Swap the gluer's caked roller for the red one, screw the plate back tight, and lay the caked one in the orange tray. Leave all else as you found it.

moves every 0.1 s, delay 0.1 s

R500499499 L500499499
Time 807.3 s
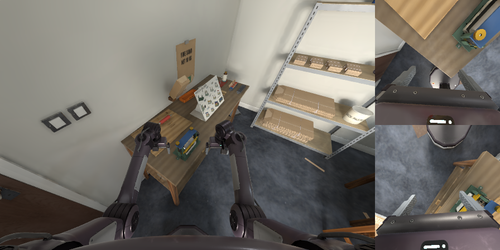C546 R545662349500600500400500499110e549620262 L458668353500600500600500501110e449620263

B501498502
B502494507
B504488515
B506481522
B509475529
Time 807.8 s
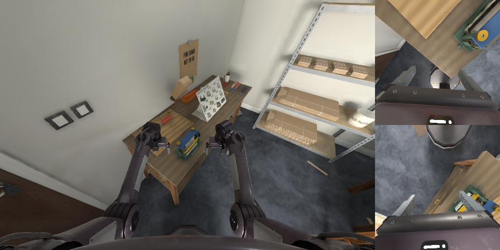C546 R545662349500600500400500499110e549620262 L458668353500600500600500501110e450620263

B511470536
B513465542
B515460548
B517456554
B518452559
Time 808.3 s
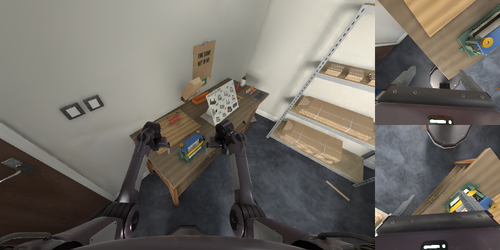C546 R545662349500600500400500499110e548620261 L458668353500600500600500501110e448620264

B520448563
B522445566
R501500499 B523442570
B524440573
B525439575
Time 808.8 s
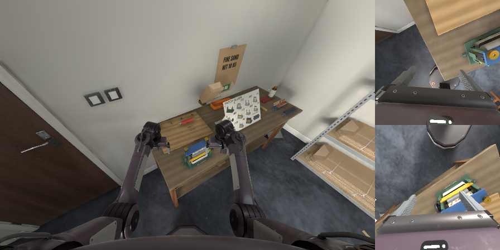C546 R545662349500600500400500499110e547620261 L458668353500600500600500501110e447620264

B525438576
B525438577
B525438577
B525438576
B525439574
